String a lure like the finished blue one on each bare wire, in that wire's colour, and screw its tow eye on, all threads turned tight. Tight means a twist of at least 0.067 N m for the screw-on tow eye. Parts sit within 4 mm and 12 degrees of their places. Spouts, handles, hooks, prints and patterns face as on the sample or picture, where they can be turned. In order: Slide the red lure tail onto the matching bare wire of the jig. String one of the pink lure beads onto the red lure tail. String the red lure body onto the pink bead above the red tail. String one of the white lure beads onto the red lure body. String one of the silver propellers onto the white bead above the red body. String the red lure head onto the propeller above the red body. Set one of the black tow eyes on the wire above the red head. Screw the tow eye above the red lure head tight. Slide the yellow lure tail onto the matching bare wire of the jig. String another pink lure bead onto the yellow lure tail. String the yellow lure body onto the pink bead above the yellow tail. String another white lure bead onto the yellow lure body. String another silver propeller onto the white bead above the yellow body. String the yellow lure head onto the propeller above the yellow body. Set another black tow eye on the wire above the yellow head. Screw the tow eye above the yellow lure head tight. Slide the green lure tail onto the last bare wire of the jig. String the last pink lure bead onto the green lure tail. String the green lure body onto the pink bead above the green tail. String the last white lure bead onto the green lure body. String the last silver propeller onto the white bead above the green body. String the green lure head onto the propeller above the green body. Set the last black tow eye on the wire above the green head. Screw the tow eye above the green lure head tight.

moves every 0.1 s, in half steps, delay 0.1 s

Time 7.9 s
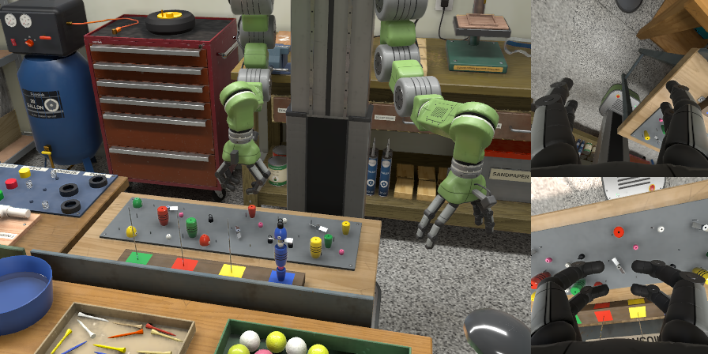C530 R486690560500600500593500463034t518474631i518524630m482524630r482476630e494645635 L603678493501600500405501470126t518574647i518426647m482426647r482574647e595630569

hold
Ri500501500m500501500r500499500 L499498503
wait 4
R500498504 L499496505
hold
hold
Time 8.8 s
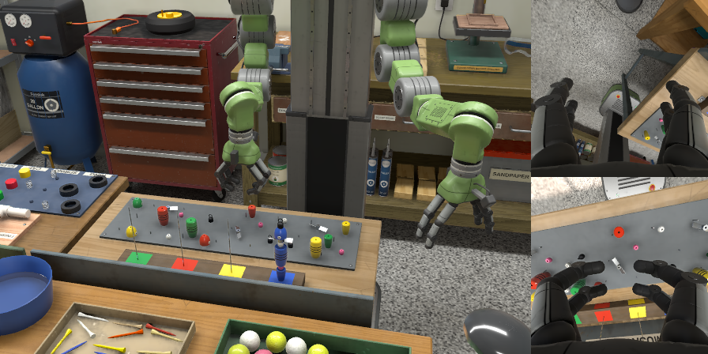C530 R486690561500600500593500463035t518474630i518526631m482526631r482474631e494645635 L603678493501600500405501470126t518574647i518426647m482426647r482574647e595630569

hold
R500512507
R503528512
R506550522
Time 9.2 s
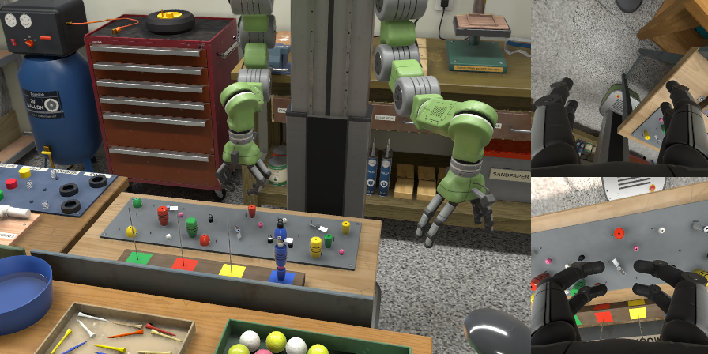C530 R486691561500600500593500463035t518474630i518526631m482526631r482474631e494645636 L603678494501600500405501470126t518574647i518426647m482426647r482574647e595630569

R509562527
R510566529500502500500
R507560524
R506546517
